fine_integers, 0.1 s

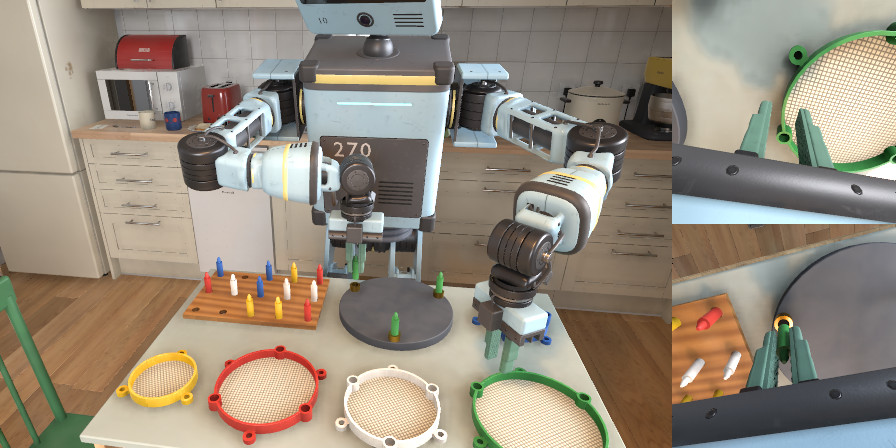R 333 -16 186, 0 1 -100, -1 100 1, 13. L 560 248 162, 0 0 -100, 86 50 0, 26. Base. Camera 1178 65 673, -90 -13 -41, -14 99 0
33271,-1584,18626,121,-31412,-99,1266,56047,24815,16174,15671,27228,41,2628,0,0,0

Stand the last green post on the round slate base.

33368,-1608,18326,130,-31412,-98,46,56057,24817,16113,15670,27233,41,2628,-14,2,1
